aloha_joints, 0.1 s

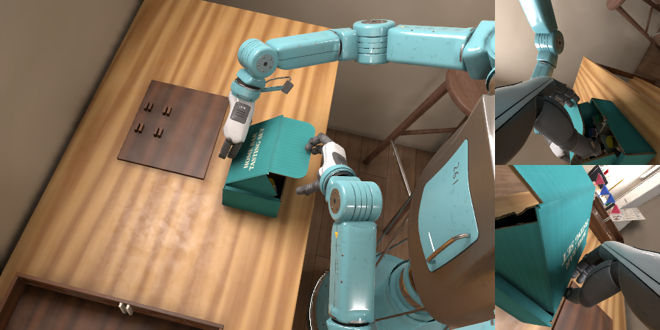R joints 59 31 -50 77 80 -68 -58, 565 -150 83, 17 -2 -98, 12 99 0, 20, tips 16 29 124, 21 64 125, 4 64 125. L joints 51 20 -58 123 48 -68 -27, 394 -66 175, 46 -22 -86, 17 97 -15, 81, tips 15 1 124, 21 -95 126, 3 -94 125. Torso joints 325. Base. Camera 506 438 997, 1 -51 -86, -99 -15 7
[0.893, 0.342, -1.014, 2.143, 0.832, -1.180, -0.471, 0.84, 0.015, 0.001, 0.124, 0.021, -0.095, 0.126, 0.003, -0.094, 0.125, 1.030, 0.547, -0.881, 1.340, 1.390, -1.187, -1.005, 0.21, 0.016, 0.029, 0.124, 0.021, 0.064, 0.125, 0.004, 0.064, 0.125, 0.325, 0.000, 0.000, 0.000]

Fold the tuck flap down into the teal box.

[0.851, 0.352, -1.066, 2.190, 0.658, -1.162, -0.468, 0.83, 0.015, 0.000, 0.124, 0.021, -0.094, 0.126, 0.004, -0.094, 0.126, 1.028, 0.549, -0.882, 1.343, 1.389, -1.187, -1.006, 0.22, 0.016, 0.030, 0.124, 0.022, 0.066, 0.126, 0.004, 0.064, 0.125, 0.325, 0.000, 0.000, 0.000]
